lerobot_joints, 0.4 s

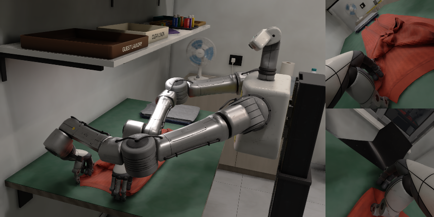R joints 89 -6 -88 75 82 -41 7, 464 364 17, 0 -6 -100, -6 100 -6, 46, tips 14 22 134, 25 85 135, 6 83 135, -11 81 132. L joints 54 59 -50 74 117 -75 -75, 664 348 19, 0 -8 -100, 0 100 -8, 48, tips 13 -18 134, 25 -81 135, 6 -82 135, -11 -80 131. Torso joints 663. Base. Camera -5 1284 720, 33 -88 -33, -93 -37 6
{"right_j1.pos": 88.9, "right_j2.pos": -5.8, "right_j3.pos": -88.1, "right_j4.pos": 74.7, "right_j5.pos": 82.1, "right_j6.pos": -41.2, "right_j7.pos": 6.5, "right_grip.pos": 45, "right_thumb_x.pos": 13.9, "right_thumb_y.pos": 21.7, "right_thumb_z.pos": 133.5, "right_index_x.pos": 24.6, "right_index_y.pos": 85.0, "right_index_z.pos": 135.2, "right_middle_x.pos": 6.4, "right_middle_y.pos": 83.1, "right_middle_z.pos": 135.0, "right_ring_x.pos": -11.4, "right_ring_y.pos": 80.9, "right_ring_z.pos": 131.7, "left_j1.pos": 53.6, "left_j2.pos": 59.4, "left_j3.pos": -50.0, "left_j4.pos": 73.6, "left_j5.pos": 116.6, "left_j6.pos": -74.7, "left_j7.pos": -75.0, "left_grip.pos": 46, "left_thumb_x.pos": 13.2, "left_thumb_y.pos": -17.8, "left_thumb_z.pos": 134.3, "left_index_x.pos": 24.6, "left_index_y.pos": -81.3, "left_index_z.pos": 135.0, "left_middle_x.pos": 6.5, "left_middle_y.pos": -82.3, "left_middle_z.pos": 135.2, "left_ring_x.pos": -11.2, "left_ring_y.pos": -80.2, "left_ring_z.pos": 131.4, "t1.pos": 662.6, "forward.pos": 0.0, "left.pos": 0.0, "turn_left.pos": 0.0}

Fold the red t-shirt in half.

{"right_j1.pos": 89.1, "right_j2.pos": -5.7, "right_j3.pos": -88.4, "right_j4.pos": 74.9, "right_j5.pos": 82.5, "right_j6.pos": -42.1, "right_j7.pos": 6.4, "right_grip.pos": 0, "right_thumb_x.pos": 17.3, "right_thumb_y.pos": 53.5, "right_thumb_z.pos": 125.5, "right_index_x.pos": 23.1, "right_index_y.pos": 60.4, "right_index_z.pos": 131.4, "right_middle_x.pos": 6.4, "right_middle_y.pos": 69.7, "right_middle_z.pos": 133.0, "right_ring_x.pos": -11.4, "right_ring_y.pos": 72.7, "right_ring_z.pos": 131.7, "left_j1.pos": 53.1, "left_j2.pos": 58.9, "left_j3.pos": -49.5, "left_j4.pos": 73.2, "left_j5.pos": 117.3, "left_j6.pos": -74.6, "left_j7.pos": -75.7, "left_grip.pos": 1, "left_thumb_x.pos": 17.4, "left_thumb_y.pos": -53.7, "left_thumb_z.pos": 125.2, "left_index_x.pos": 23.1, "left_index_y.pos": -61.3, "left_index_z.pos": 131.6, "left_middle_x.pos": 6.5, "left_middle_y.pos": -68.1, "left_middle_z.pos": 132.2, "left_ring_x.pos": -11.2, "left_ring_y.pos": -72.1, "left_ring_z.pos": 131.4, "t1.pos": 662.2, "forward.pos": 0.0, "left.pos": -0.1, "turn_left.pos": 0.0}
